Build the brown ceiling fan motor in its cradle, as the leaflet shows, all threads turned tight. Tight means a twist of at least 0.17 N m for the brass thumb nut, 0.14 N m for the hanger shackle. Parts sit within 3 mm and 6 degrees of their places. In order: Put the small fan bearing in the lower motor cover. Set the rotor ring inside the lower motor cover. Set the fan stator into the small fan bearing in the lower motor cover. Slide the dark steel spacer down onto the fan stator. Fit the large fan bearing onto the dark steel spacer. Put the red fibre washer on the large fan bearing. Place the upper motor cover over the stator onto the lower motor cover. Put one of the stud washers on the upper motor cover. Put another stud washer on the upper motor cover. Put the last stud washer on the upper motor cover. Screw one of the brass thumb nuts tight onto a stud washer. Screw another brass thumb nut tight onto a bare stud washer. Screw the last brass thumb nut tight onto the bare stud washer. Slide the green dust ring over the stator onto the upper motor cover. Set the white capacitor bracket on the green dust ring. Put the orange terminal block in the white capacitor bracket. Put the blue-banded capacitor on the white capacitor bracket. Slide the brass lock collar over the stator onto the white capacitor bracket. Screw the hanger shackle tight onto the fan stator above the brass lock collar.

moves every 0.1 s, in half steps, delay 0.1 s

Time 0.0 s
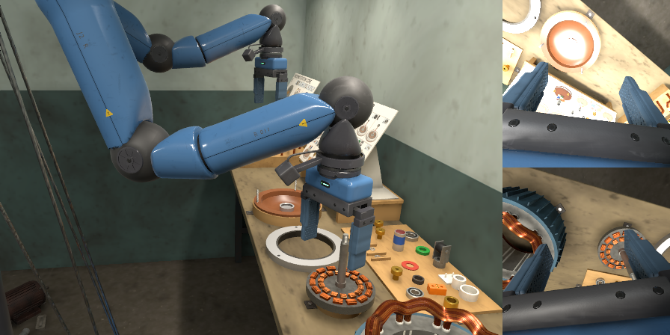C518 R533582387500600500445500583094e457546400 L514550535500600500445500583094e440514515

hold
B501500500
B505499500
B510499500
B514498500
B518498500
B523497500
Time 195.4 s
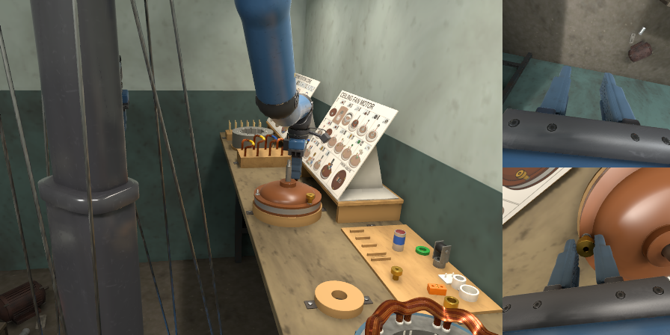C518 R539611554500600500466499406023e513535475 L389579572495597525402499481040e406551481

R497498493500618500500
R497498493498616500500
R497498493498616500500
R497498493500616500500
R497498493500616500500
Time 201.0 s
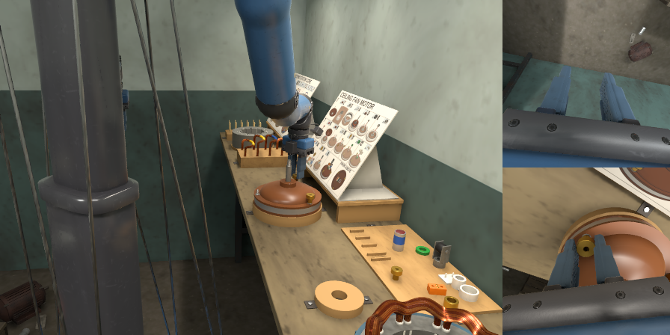C518 R539611554500600499573499431023e513535475 L389579572495597525402499481040e406551481

R497498493500606500500
R497498493500614500500
R497498493500616500500
R497498493500618500500
R497498493500616500500
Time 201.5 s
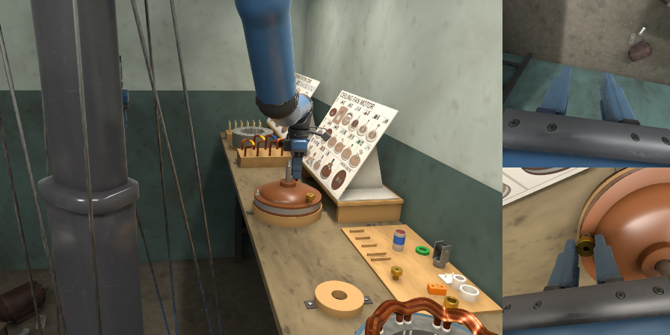C518 R539611554500600500487499401023e513535475 L389579572495597525402499481040e406551481

R497498493500616500500
R497498493500616500500
R497498493500618500500
R497498493500618500500
R497498493500616500500
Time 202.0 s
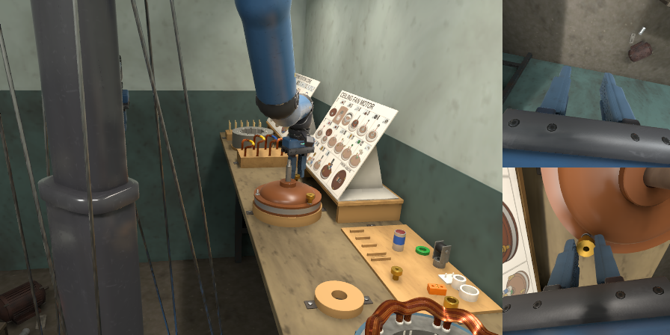C518 R539611554499600500405500469023e513535475 L389579572495597525402499481040e406551481

R497498493500616500500
R497498493500616500500
R497498493500616500500
R497498493500616500500
R497498493500618500500
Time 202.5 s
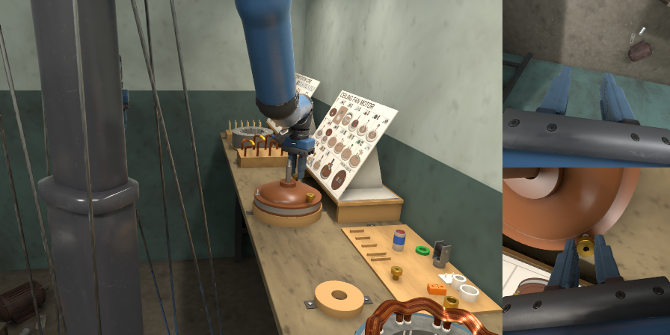C518 R539611554500600501430499572023e513536475 L389579572495597525402499481040e406551481

R497498493500616500500
R497498493500616500500
R497498493500618500500
R497498493500618500500
R497498495500616500500
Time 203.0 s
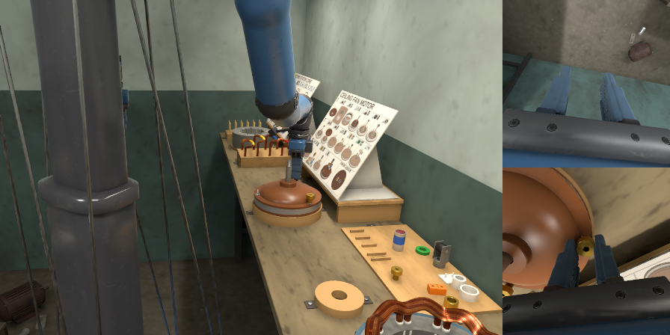C518 R539611554500600500535499594023e513536475 L389579572495597525402499481040e406551481

R497498495500616500500
R497498495500616500500
R497498495500590500510
R497496495500542500509
hold
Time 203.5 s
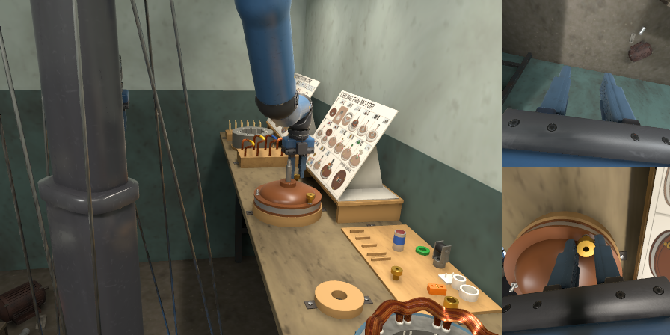C518 R539611554501600500598499517023e513535475 L389579572495597525402499481040e406551481

hold
R497500493500474500500
R499500496500426500500
R499498496500394500500
R499498496500384500500
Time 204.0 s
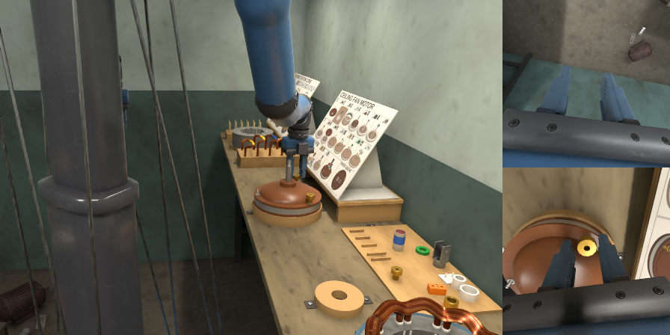C518 R539611554501600500592500538032e513535475 L389579572495597525402499481040e406551481

R497500495500382500500
R497498495500384500500
R497498495500384500500
R499498496500384500500
R499500496500382502500
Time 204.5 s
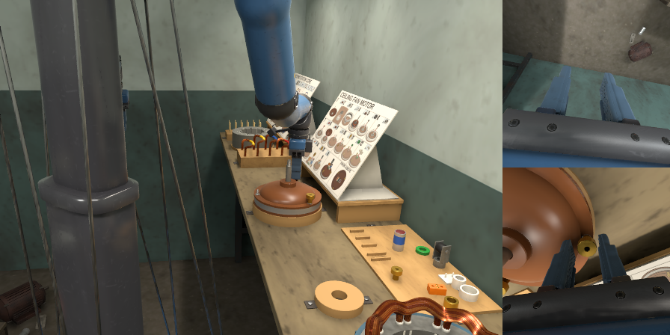C518 R539611554501600500506500600032e513536475 L389579572495597525402499481040e406551481

R499500496500384502500
R497498495500384500500
R497498495500384500500
R497498495500382500500
R497498495502382500500
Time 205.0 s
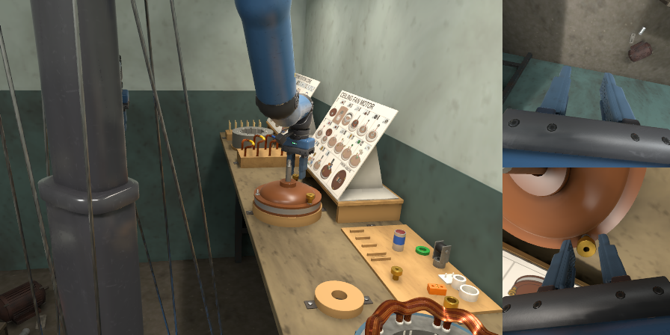C518 R539611554500600500413500549032e513535475 L389579572495597525402499481040e406551481

R497500493500384500500
R499500494500384500500
R499498496500384500500
R497498495500384500500
R497498495500384500500
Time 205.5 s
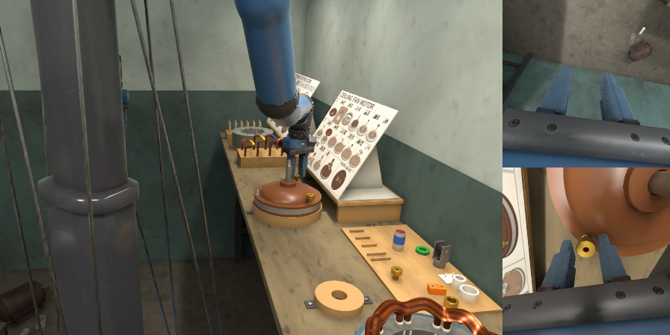C518 R539611554500600499426499433032e513535475 L389579572495597525402499481040e406551481

R497500495500382500500
R497500495502382500500
R497498495502384500500
R499498494500384500500
R499498496500384500500
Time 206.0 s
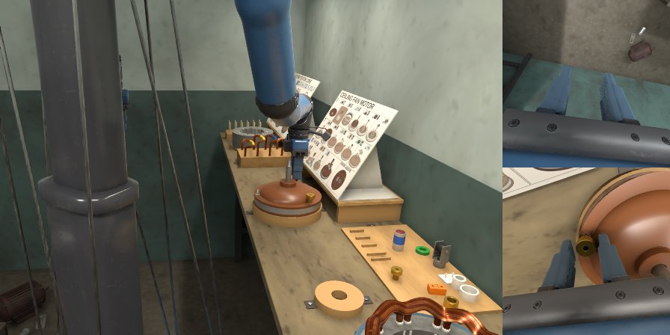C518 R539611554500600500517500401032e513535475 L389579572495597525402499481040e406551481

R499498496500410500484
R497500495500458500500
hold
hold
hold
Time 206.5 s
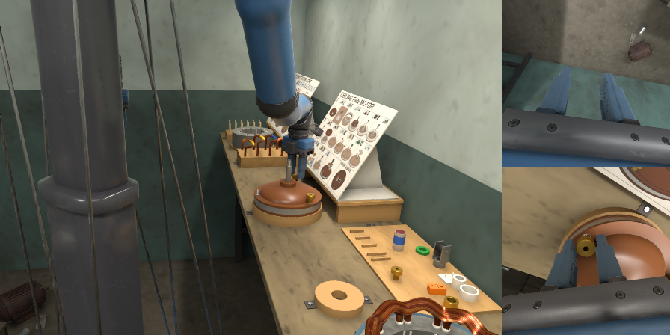C518 R539611554500600499572499431024e513535476 L389579572495597525402499481040e406551481

hold
hold
R499498496500500500490
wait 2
R499498496500550498500
R499498496500600498500
R499498494500614500500
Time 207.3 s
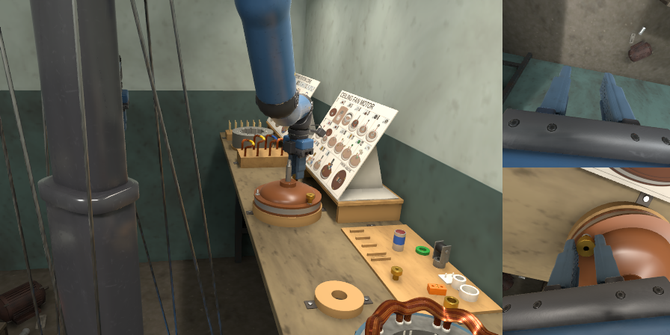C518 R539611554500600499551499414024e513535476 L389579572495597525402499481040e406551481

R499498494500616500500
R499498494500616498500
R497498493500616498500
R497498493500618500500
R497498493500618500500
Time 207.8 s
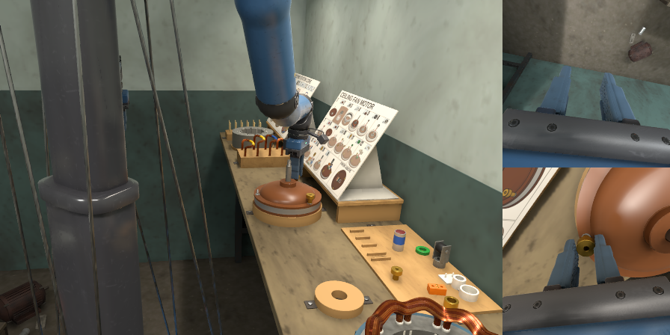C518 R539611554499600500436500423024e513535475 L389579572495597525402499481040e406551481

R497498493500616500500
R497498493500616500500
R497498493500616500500
R497496493498616500500
R497496493500616500500
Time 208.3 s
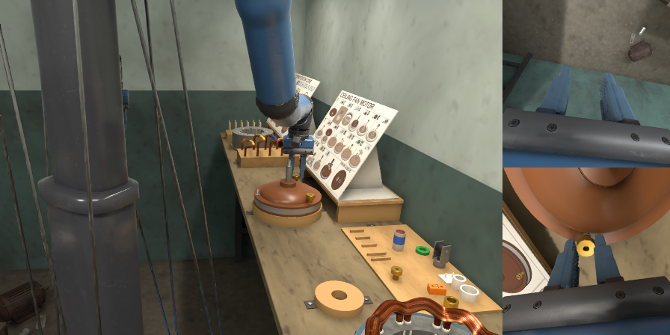C518 R539611554500600500401500513024e513535475 L389579572495597525402499481040e406551481

R497496493500618500500
R497496493500618500500
R497496493500616500500
R495496493500616500500
R495496493500616500500
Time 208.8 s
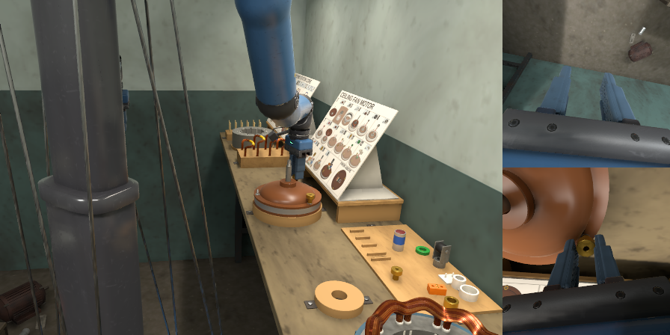C518 R539611554500600500469500595024e513536475 L389579572495597525402499481040e406551481

R495496493500616500500
R495496493500618500500
R497496495500616500500
R497496495500616500500
R497496495500618500500
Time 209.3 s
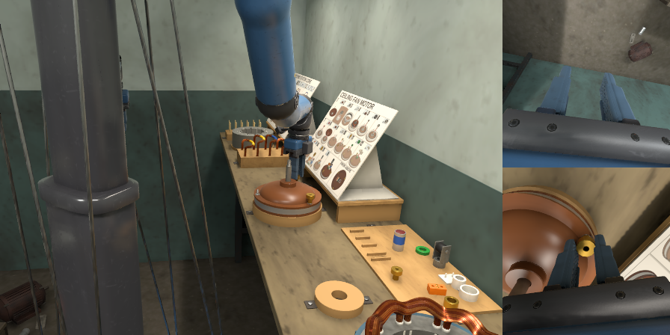C518 R539611554500600500579500561024e513535475 L389579572495597525402499481040e406551481

R497496495500608500510
R497496495500566500509
hold
R497496495500504500500
R497498493500492500500
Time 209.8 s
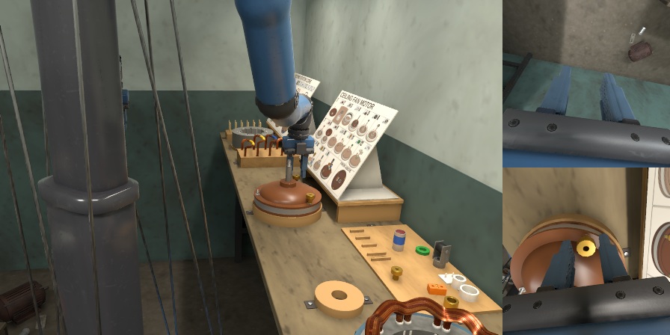C518 R539611554500600500599500513033e513535475 L389579572495597525402499481040e406551481

R497500493500450500500
R499500496500406500500
R499498496500386500500
R497498495500384500500
R497500495500384500500
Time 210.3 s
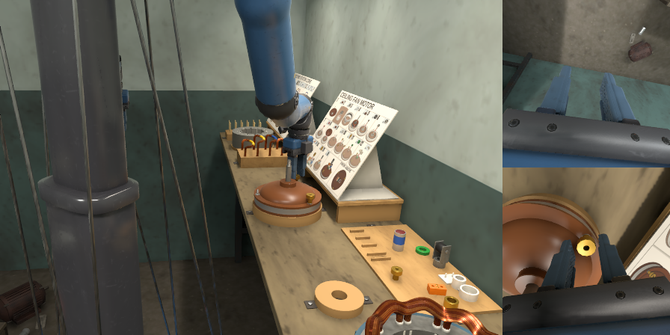C518 R539611554500600500567500574033e513536475 L389579572495597525402499481040e406551481

R497498495500382500500
R499498496500384500500
R499500496500384500500
R497498495500384500500
R497498495500384500500
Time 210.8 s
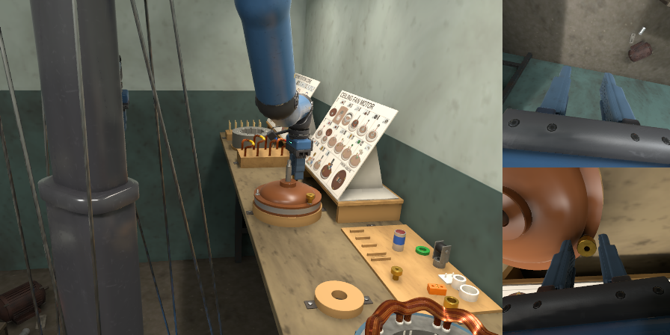C518 R539611554500600500452500588033e513536475 L389579572495597525402499481040e406551481

R497500495500382500500
R499498496500382500500
R499498496500384500500
R497498495500384500500
R497500495500384500500
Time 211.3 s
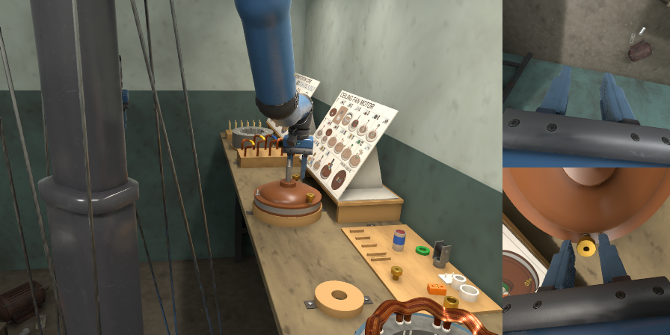C518 R539611554500600500400500505033e513535475 L389579572495597525402499481040e406551481

R497500495500384500500
R499498496500382500500
R497498495500384500500
R497498493500384500500
R497500493500384500500
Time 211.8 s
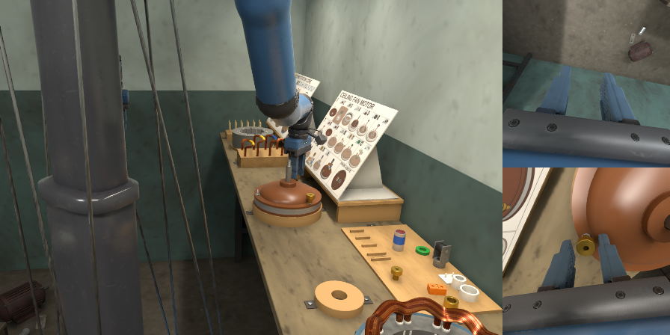C518 R539611554500600500452499412033e513535475 L389579572495597525402499481040e406551481

R499500496500384500500
R499498496500382500500
R497498495500382500500
R497498495500392500484
R497498495502434500500
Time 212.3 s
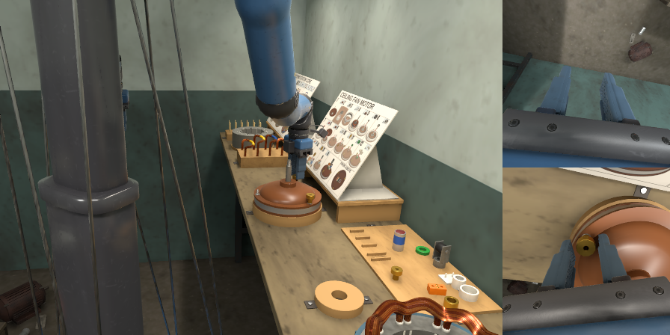C518 R539611554500600499558499418033e513535476 L389579572495597525402499481040e406551481

R499498496502478500500
R499500494
R499500496500500500500
hold
hold
R499500496500500500490 L498502498
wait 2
R499500496500550500500
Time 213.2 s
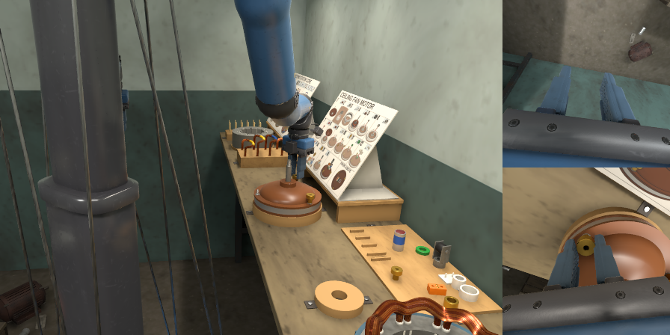C518 R539611554500600499572500431024e513535476 L389579572495597525402500481040e406551481

R499500496500600500500
R499500496500616500500
R499500494500616498500
R499500494500616498500
R499500494500616500500
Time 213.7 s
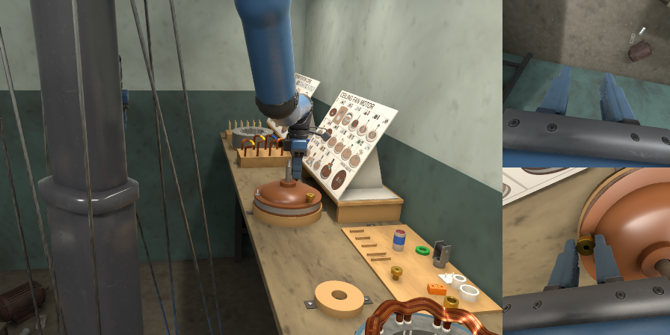C518 R539611554500600500487500401024e513535475 L389579572495597525402499481040e406551481

R499500494500616500500
R497500493500618500500
R497498493500618500500
R497498493500616500500
R497498493500616500500
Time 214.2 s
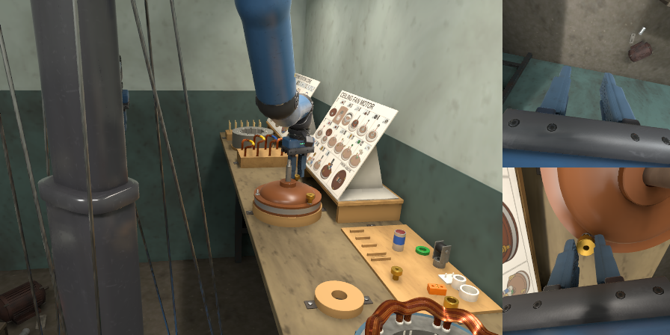C518 R539611554500600500405500469024e513535475 L389579572495597525402499481040e406551481

R498498491500616500500
R498498491500616500500
R497498493500618502500
R497498493500618502500
R495498493500616500500
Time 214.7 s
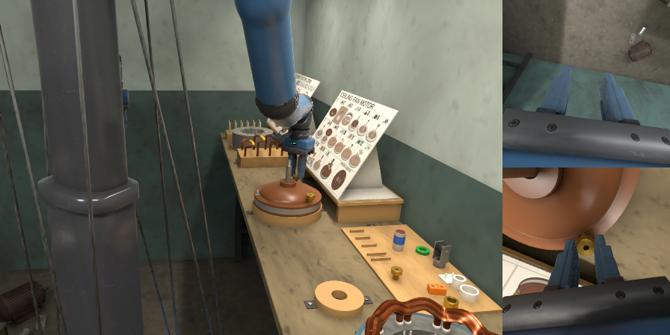C518 R539611554500600501431500572024e513536475 L389579572495597525402499481040e406551481

R495498493500616500500
R495498493500618500500
R499498494500616500500
R499498494500616500500
R499498494500618500500
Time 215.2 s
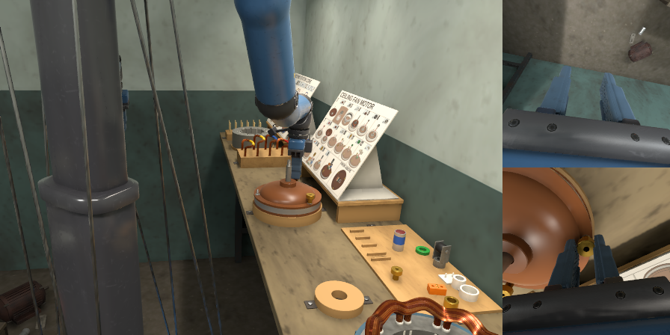C518 R539611554500600500534500594023e513536475 L389579572495597525402499481040e406551481

R497498493500620500500
R497498493500620500490
R497498495500610500490
R497498495500568500500
R497498495500524500490
